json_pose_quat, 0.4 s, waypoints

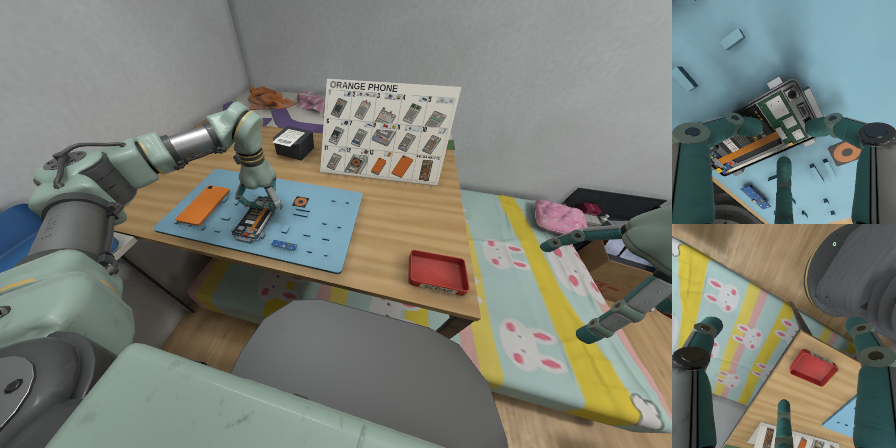R 334 -307 197, 0 0 -100, 0 100 0, 142, tips 0 -82 147, 71 41 147, -71 41 147. L 520 349 37, 0 1 -100, 100 2 0, 52, tips 0 34 135, 29 -17 135, -29 -17 135. Base. Camera 101 20 500, 64 17 -75, 26 -97 0
{"right": {"position": [0.334, -0.307, 0.197], "rotation": [0.001, -0.001, -1.000, 0.000], "gripper": 0.142, "thumb": [0.000, -0.082, 0.147], "index": [0.071, 0.041, 0.147], "middle": [-0.071, 0.041, 0.147]}, "left": {"position": [0.520, 0.349, 0.037], "rotation": [0.003, -0.700, -0.714, -0.002], "gripper": 0.052, "thumb": [0.000, 0.034, 0.135], "index": [0.029, -0.017, 0.135], "middle": [-0.029, -0.017, 0.135]}, "base": [0.000, 0.000, 0.000]}

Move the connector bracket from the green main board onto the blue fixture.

{"left": {"position": [0.518, 0.350, 0.035], "rotation": [0.003, -0.704, -0.710, -0.002], "gripper": 0.051, "thumb": [0.000, 0.033, 0.135]}}
